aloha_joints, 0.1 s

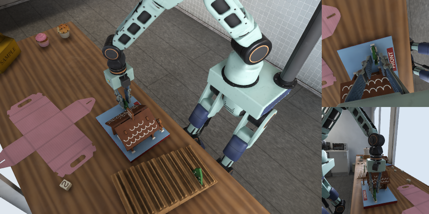R joints 21 36 -17 106 15 41 44, 427 -267 900, -1 0 -100, -100 0 1, 21. Torso joints 381. Base. Camera 727 341 1690, -40 -48 -78, -77 63 0
[0.358, 0.634, -0.293, 1.848, 0.256, 0.710, 0.774, 0.16, 0.381, 0.000, 0.000, 0.000]

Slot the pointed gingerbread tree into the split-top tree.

[0.343, 0.585, -0.311, 1.841, 0.237, 0.763, 0.789, 0.16, 0.381, 0.000, 0.000, 0.000]
